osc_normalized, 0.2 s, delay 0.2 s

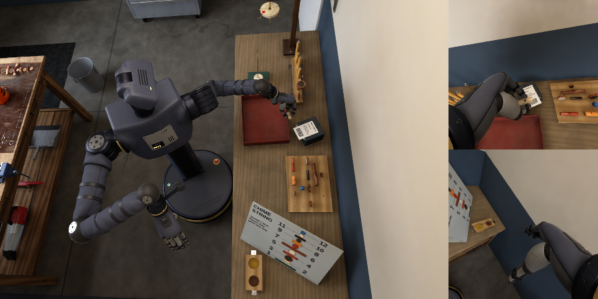R 497 -74 1263, 0 0 -100, 100 0 0, 96, tips 15 -12 123, 21 106 124, 4 106 125, -13 107 122, -28 104 102. L 180 592 1047, 42 -5 -90, -13 -99 0, 5, tips 16 -32 124, 16 -58 126, 7 -45 63, -10 -43 56, -22 -42 51. Camera 783 125 2424, -39 7 -92, 43 90 -12

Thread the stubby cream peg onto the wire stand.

[0.000, 0.000, 0.000, 0.000, 0.000, 0.000, -1.00, 0.000, 0.000, 0.000, 0.000, 0.000, 0.000, 0.000, 0.000, 0.000, 0.000, 0.000, 0.000, 0.000, 0.000, 0.000, -0.284, 0.038, 0.069, 0.005, -0.002, 0.049, 1.00, 0.000, 0.000, 0.000, 0.000, 0.000, 0.000, 0.000, 0.002, 0.014, 0.001, 0.008, 0.010, 0.000, 0.000, 0.006]
